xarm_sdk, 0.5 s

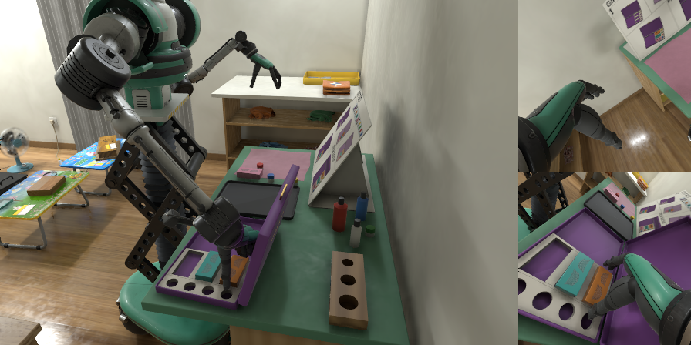R 302 -511 832, 1 0 -100, 22 98 0, 96, tips 15 -8 124, 24 102 125, 7 102 126, -10 41 57, -22 41 53. L 329 420 1024, 0 1 -100, -98 18 1, 96, tips 15 12 123, 21 -106 124, 4 -106 125, -13 -107 122, -28 -104 102. Base. Camera 399 -1101 1358, -6 89 -45, 100 6 -2
right.set_servo_cartesian([302.3, -510.9, 831.7, 179.9, 0.5, 167.4])
right.set_gripper_position(847)
right.move_thumb(15.2, -8.3, 124.2)
right.move_index(24.3, 102.3, 125.5)
right.move_middle(6.5, 102.3, 125.6)
right.move_ring(-10.0, 41.2, 57.3)
right.move_little(-21.9, 40.9, 52.5)
left.set_servo_cartesian([329.3, 419.6, 1024.2, 179.6, 0.5, -100.3])
left.set_gripper_position(850)
left.move_thumb(15.1, 12.0, 123.1)
left.move_index(21.1, -105.7, 124.2)
left.move_middle(4.0, -106.2, 125.3)
left.move_ring(-12.5, -106.9, 121.5)
left.move_little(-28.1, -104.4, 102.2)
base.move(0.0, 0.0, 0.0)

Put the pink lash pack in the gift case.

right.set_servo_cartesian([300.4, -419.8, 875.9, 180.4, -0.6, 183.9])
right.set_gripper_position(850)
right.move_thumb(15.3, -12.0, 122.7)
right.move_index(24.2, 105.5, 124.9)
right.move_middle(6.5, 105.9, 125.5)
right.move_ring(-10.0, 41.4, 64.6)
right.move_little(-20.8, 38.7, 59.2)
left.set_servo_cartesian([329.1, 419.6, 1024.2, 179.6, 0.5, -100.3])
